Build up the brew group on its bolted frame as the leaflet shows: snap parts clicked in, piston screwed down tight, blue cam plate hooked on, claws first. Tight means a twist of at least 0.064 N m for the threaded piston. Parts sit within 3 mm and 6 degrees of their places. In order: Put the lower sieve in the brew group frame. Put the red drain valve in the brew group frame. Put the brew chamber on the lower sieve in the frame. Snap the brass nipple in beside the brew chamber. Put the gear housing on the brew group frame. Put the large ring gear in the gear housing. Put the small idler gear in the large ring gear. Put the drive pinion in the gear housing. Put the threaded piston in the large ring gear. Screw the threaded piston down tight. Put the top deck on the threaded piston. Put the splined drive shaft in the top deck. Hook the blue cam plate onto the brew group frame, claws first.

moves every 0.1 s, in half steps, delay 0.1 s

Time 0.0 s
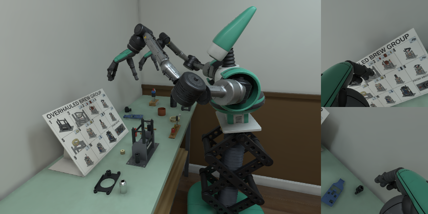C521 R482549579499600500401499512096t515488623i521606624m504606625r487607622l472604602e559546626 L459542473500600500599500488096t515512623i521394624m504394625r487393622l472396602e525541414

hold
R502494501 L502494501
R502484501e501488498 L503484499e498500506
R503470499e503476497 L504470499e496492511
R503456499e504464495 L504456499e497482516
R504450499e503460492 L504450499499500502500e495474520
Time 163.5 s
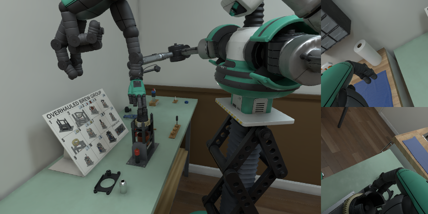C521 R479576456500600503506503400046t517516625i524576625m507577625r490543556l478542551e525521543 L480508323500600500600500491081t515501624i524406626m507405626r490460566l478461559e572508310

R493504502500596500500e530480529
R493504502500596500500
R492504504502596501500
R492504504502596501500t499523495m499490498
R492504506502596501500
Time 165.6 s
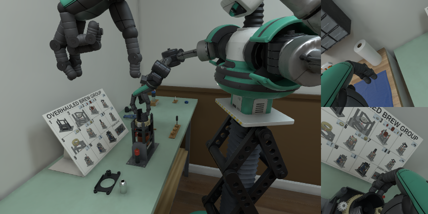C521 R478578457501600498413502550050t516510625i524575625m506576625r490543556l478542551e516527530 L480508323500600500600500491081t515501624i524406626m507405626r490460566l478461559e571508310

R499500502503500499500t499498500i500507500m500507500r500499501l500499501
R499500502t499496499i500509500m500508500r500499502l501498504
Rr500498506l500499503
Rt499498500r500499504l501498505
R502500501500498500500t500501500r501497504l500500503
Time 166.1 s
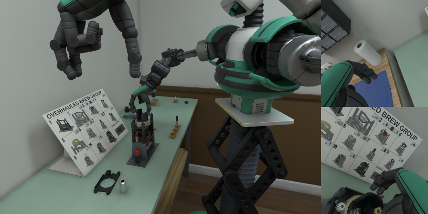C521 R477578458502600499413502550064t515506624i524584625m506584625r490542558l478541554e516527529 L480508323500600500600500491081t515501624i524406626m507405626r490460566l478461559e571508310

R503500499500484500500t500503500r501498503l500500503
R501500498500466500500t500503500r500499503l500500502
R499500497500438500500
R501500498498414499500r500501503l501499502e543474564
R500500500498400499500r500501502
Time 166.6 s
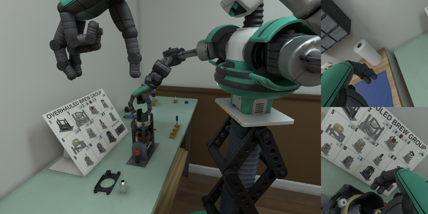C521 R477578457502600500404502529063t515507624i524586625m506585625r490539564l478540558e519526534 L480508323500600500600500491081t515501624i524406626m507405626r490460566l478461559e571508310

R500498500498396499500
R501498498498396499500
R501496496497398501500
R501498496496400501500e524478523
R501498498496404501500
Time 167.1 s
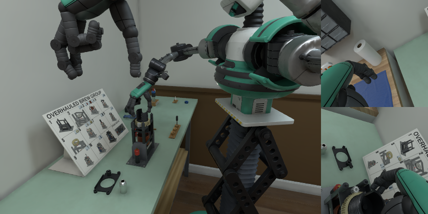C521 R478578457502600503417503445062t515508624i524586625m506585625r490540566l479539559e530520548 L480508324500600500600500491081t515501624i524406626m507405626r490460566l478461559e571508310

R498496499496406501500
R501498498498406499500
R501498498498404499500
R503500499498400499500
R503498499498398499500
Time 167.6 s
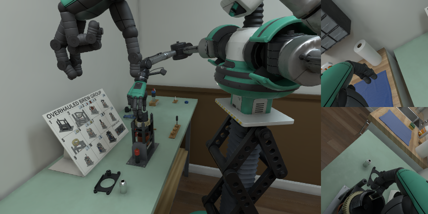C521 R478578457500600503484503401062t515508624i524586625m506585625r490540566l479539559e528519546 L480508324500600500600500491081t515501624i524406626m507405626r490460566l478461559e571508310

R504498499498396499500e448512442
R504498499499396497500
R504498501501396498500
R502500501501412498500
R502500501500434500500e470496452
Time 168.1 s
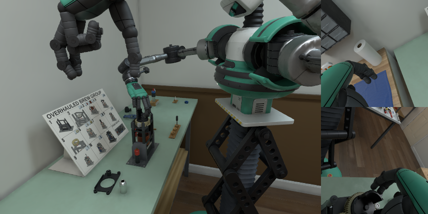C521 R479578457498600501567502425062t515508624i524586625m506585625r490540566l479539559e517523532 L480508324500600500600500491081t515501624i524406626m507405626r490460566l478461559e571508310

R502498501502462501500
R502498501502484501500
hold
Rt500501500i500499500
Rt500506500i500495500m500495500
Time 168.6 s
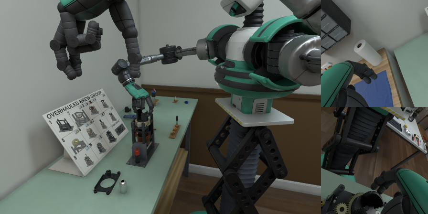C521 R479578457498600500587502450062t515508624i524586625m506585625r490540566l479539559e513522525 L480508323500600500600500491081t515501624i524406626m507405626r490460566l478461559e572508310

hold
Rt500505500i500495500m500495500
Rt500504500i500495500m500495500
Rt500504500i500495500m500495500
Rt500499500i500495500m500495500
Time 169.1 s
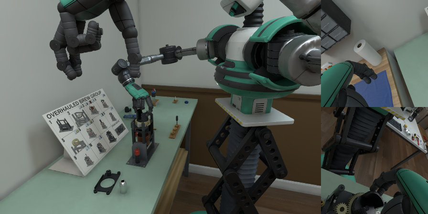C521 R479578457498600501587502450051t515513624i524579625m506580625r490540566l479539559e513522525 L480508323500600500600500491081t515501624i524406626m507405626r490460566l478461559e572508310

Rt499500500i499500500m501500500
Rt500509499i499497499m500497499r500500499l500500499
Rt501518498i499493499m500493498r500500497l500500497
Rt502523496i499490498m500490497
Rr500500497l501501497
Rt502522496i499488499m500488498r500500497l501501498
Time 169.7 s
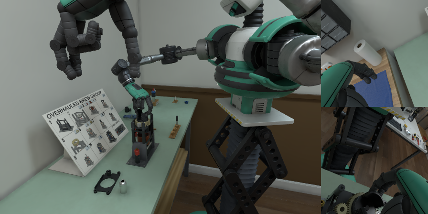C521 R479578457498600501587502450046t515516624i524577625m506577625r490540563l479539557e513522525 L480508324500600500600500491081t515501624i524406626m507405626r490460566l478461559e572508310

Rl501501498
Rr500500497l500500498
Ri499489498m500489497l500500498
R499500502500504500500r500501497l500500498
R500500500500516500500
